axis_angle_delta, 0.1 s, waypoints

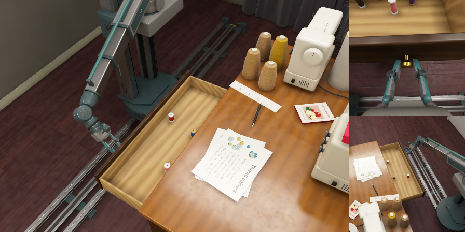R 369 -722 669, 71 1 -70, 0 -100 -1, 29. Camera 1084 -1235 1836, -39 53 -75, 84 54 -5

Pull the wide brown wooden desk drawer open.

position: -6.9 -0.1 0.0; rotation: -0.17 0.69 -0.70 0.5; gripper: 1.0
